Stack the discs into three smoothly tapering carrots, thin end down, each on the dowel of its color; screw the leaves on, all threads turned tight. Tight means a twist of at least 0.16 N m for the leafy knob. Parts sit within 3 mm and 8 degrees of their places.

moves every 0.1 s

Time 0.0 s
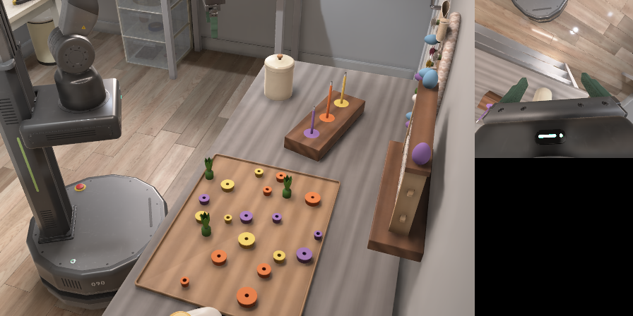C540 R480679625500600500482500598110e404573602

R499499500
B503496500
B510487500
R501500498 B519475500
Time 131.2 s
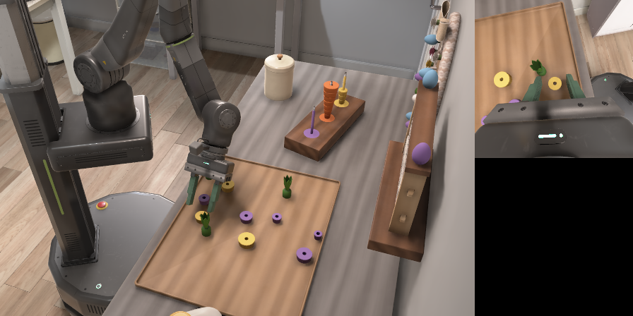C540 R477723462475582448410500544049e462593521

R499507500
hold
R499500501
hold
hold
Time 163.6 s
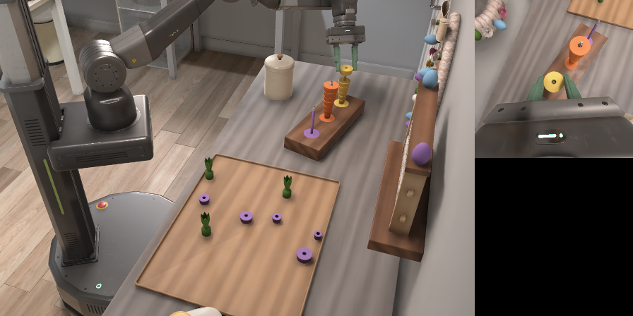C540 R584694580505582443400500493040e494628594

R499513499
R499513499
R499510500
R499505500500500500518
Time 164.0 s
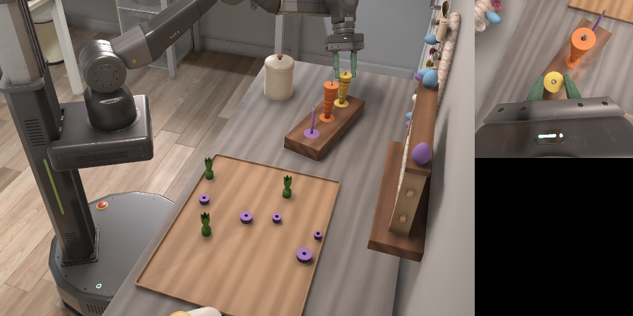C540 R584700580505582443400500493040e495629594

hold
R499500499
hold
hold
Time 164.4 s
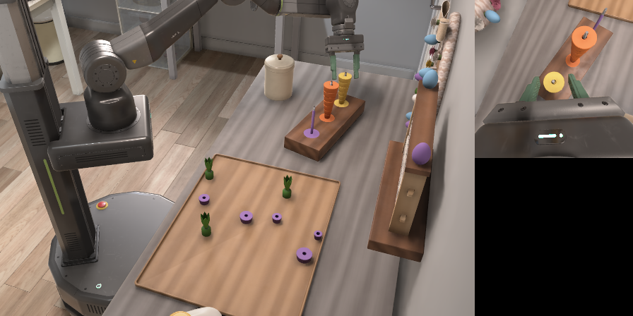C540 R584701580505582443400500493058e495630594

hold
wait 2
R499489498
R498478495
R495472485
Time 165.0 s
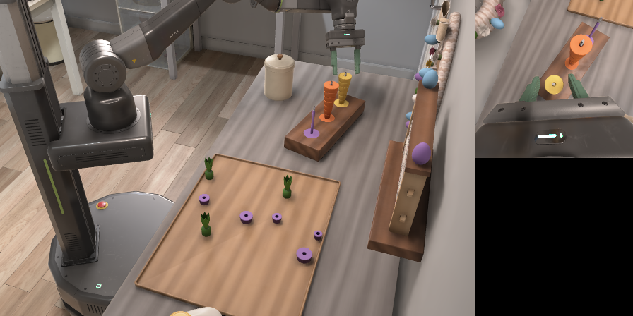C540 R584695579505582443400500493058e494628594

R492472474500500500475
R489478462
R487487454
R486496450
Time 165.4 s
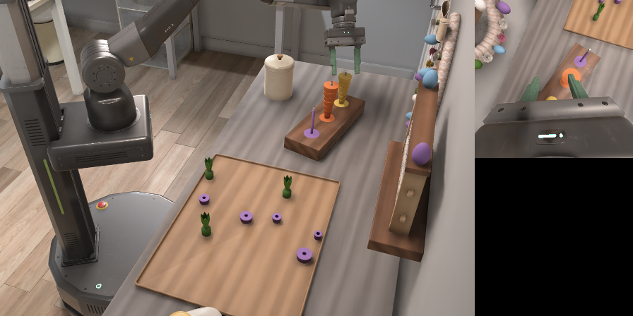C540 R580687561505582443400500493045e490615585

R485503450
R486508451
R486510451
R486511451
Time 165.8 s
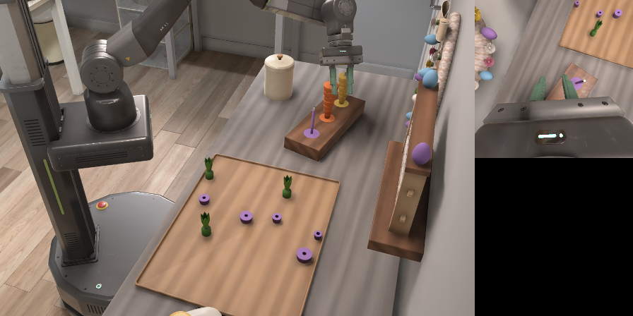C540 R574691539504582443400500493033e487608574

R486512451
R486512452
R486512452
R486511452
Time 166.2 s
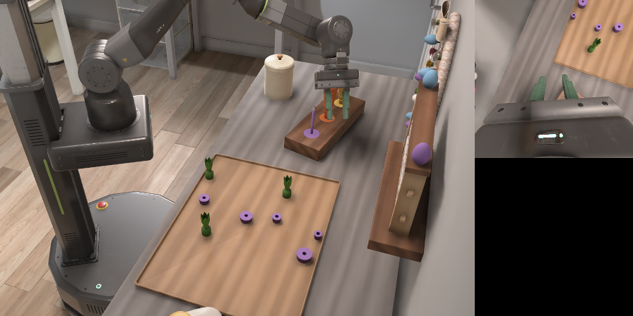C540 R568697517504582443400500493033e486605563

R486511451
R486511451
R486512452
R486512452
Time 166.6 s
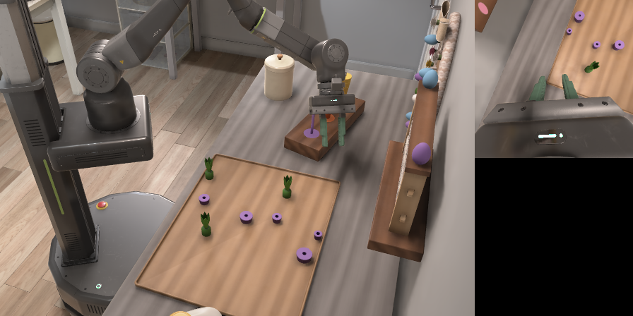C540 R562702495504582443400500493033e485605551

R486512452
R486511452
R486511452
R486512452
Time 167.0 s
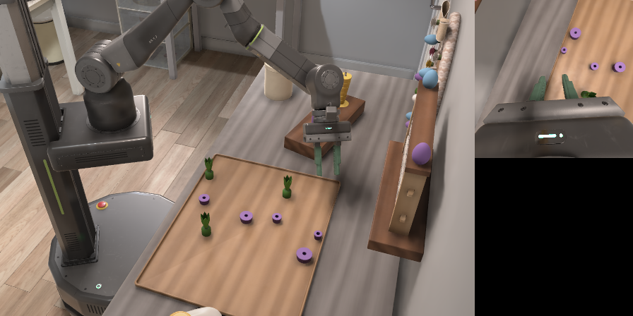C540 R556708473504582443400500493033e485607539

R487512452
R487512453
R487513455
R489517463
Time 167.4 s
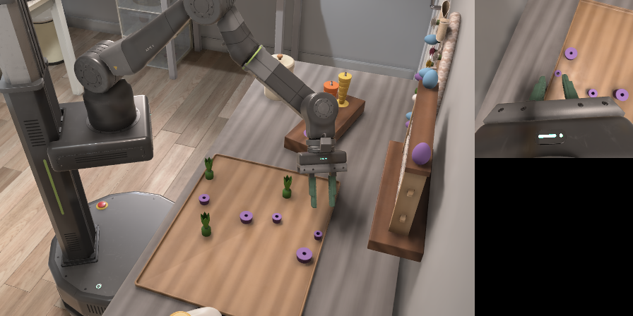C540 R551715452504582443400500493033e485612526

R492521474
R495519486
R497513494
R498506498
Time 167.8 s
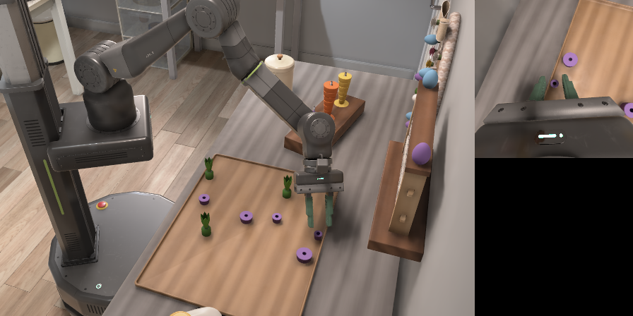C540 R550722446504582443400500493033e487618520

R499501500500500500500
R499499501
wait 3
R499498501
R499498502
hold
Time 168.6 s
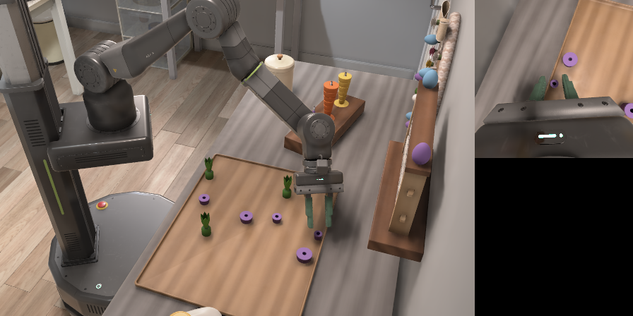C540 R550722447504582443400500493033e487618520

hold
hold
R500503501
R500508501
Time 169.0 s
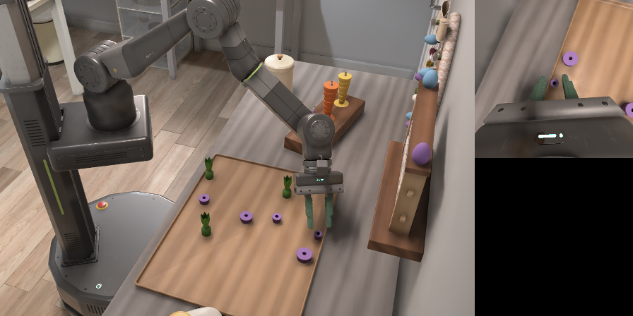C540 R550724447504582443400500493033e487619520

R500513501
R499515501
R499512501
R499507501
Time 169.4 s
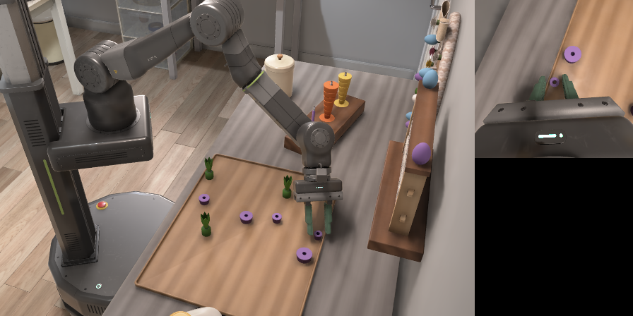C540 R550729447504582443400500493033e489622519

R499503501
hold
hold
R499499500500500500467
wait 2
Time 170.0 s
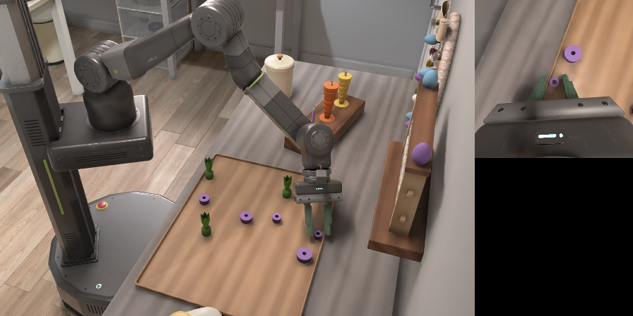C540 R550730447504582443400500493027e489623519

R499499501
hold
hold
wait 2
R499488501
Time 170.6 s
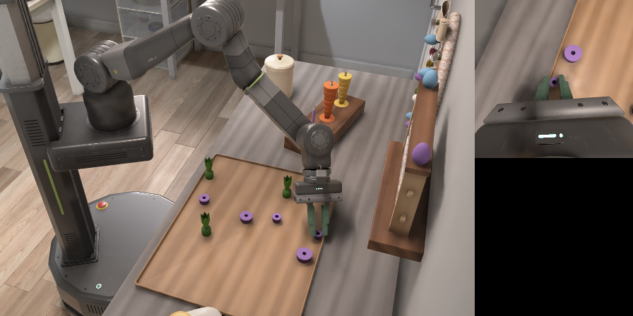C540 R550730447504582443400500493019e489623519

R499477503
R499466509500499500500
R500461516500497500500
R502465530500494500500
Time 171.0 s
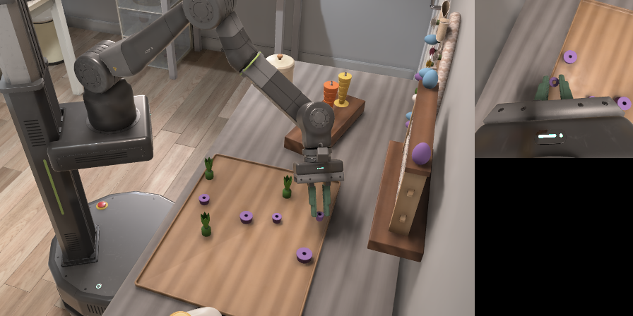C540 R550715452506582443401500489019e485614523

R503474544500492500500
R503480551500491500500
R503482552500490500500
R502483551500490500500
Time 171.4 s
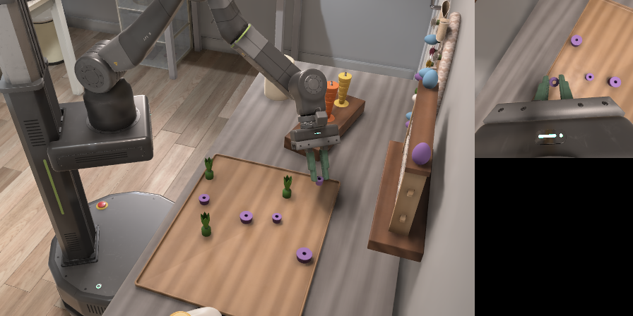C540 R552707474514582444403500475019e480602535

R503483552500490500500
R503483552500490500500
R503484552500490500500
R503484552501490500500
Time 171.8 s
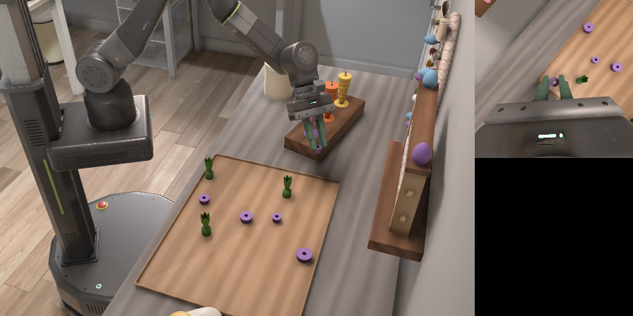C540 R554700497523582447408500460019e474594547

R503483552501490500500
R503483552500490500500
R503483553500490500500
R503483553500490500500
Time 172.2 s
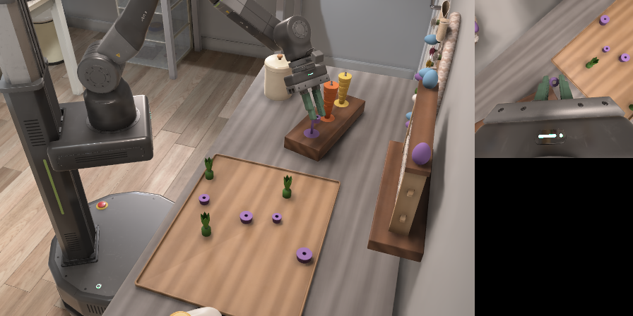C540 R555692521531582451416500446019e467588558

R503485551500490500500
R502493545501491500500
R502501536501493500500
R501508522500496500500
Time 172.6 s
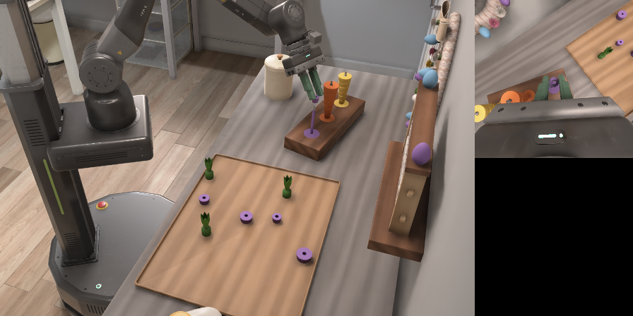C540 R556690539537582455423500437019e463586566

R501511511500498500500
R500507504
hold
hold
hold
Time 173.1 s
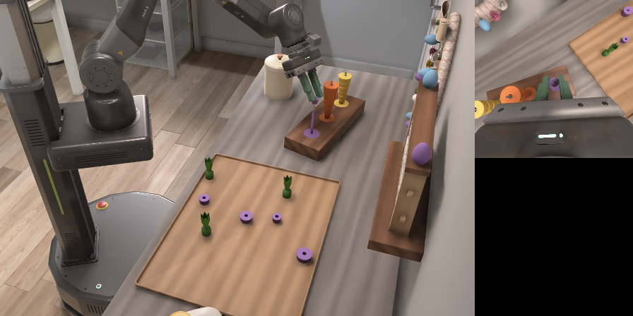C540 R557693541537582456423500436019e465587568

hold
hold
R499499499
R499500499
R499500499
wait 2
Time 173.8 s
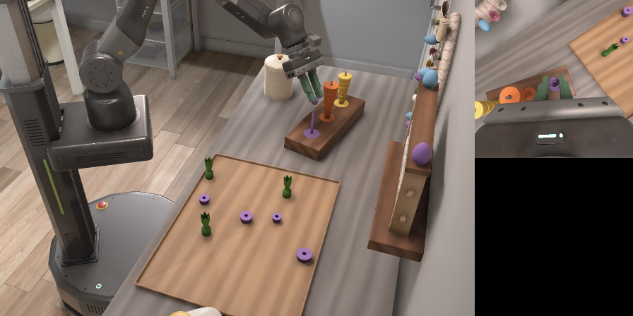C540 R557693540537582456423500436019e465587567

R499501500
R499503501
R500506500
R500509500
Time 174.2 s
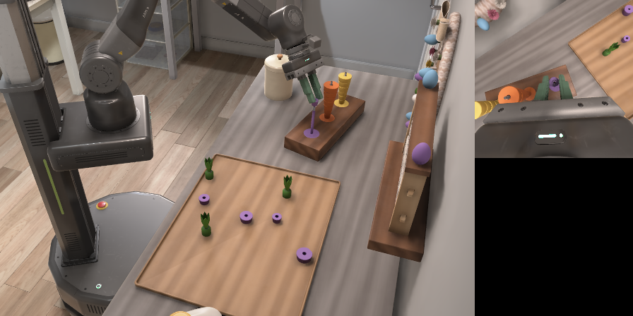C540 R557695540537582456423500436019e466587567

R499513500
R499516500
R499522500
R499529500
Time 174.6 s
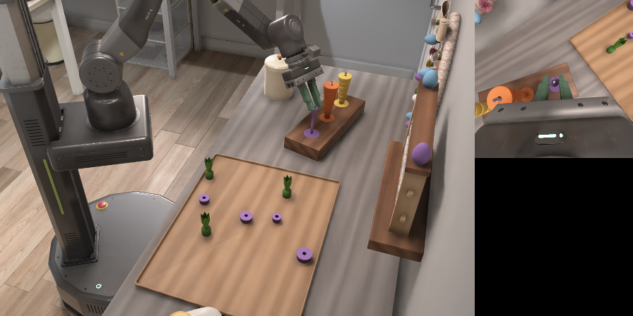C540 R557703540537582456423500436019e470591568

R499532500
R499531500
R499525500
R499518500
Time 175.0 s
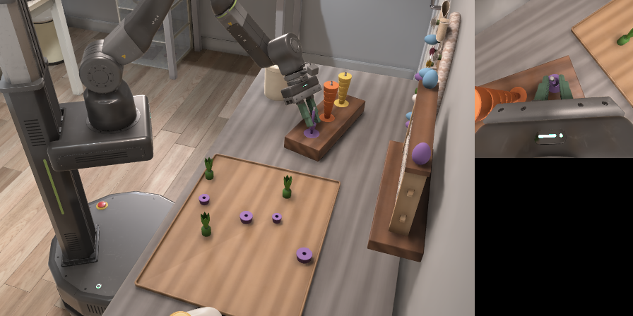C540 R557715540537582456423500436019e478597567

R499511500
R499506500500499500521
R499502500
R499500500
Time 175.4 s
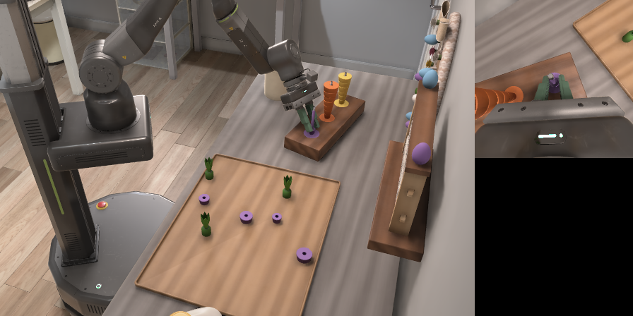C540 R557720540537582456424500435019e480599567

hold
hold
hold
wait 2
R499489500
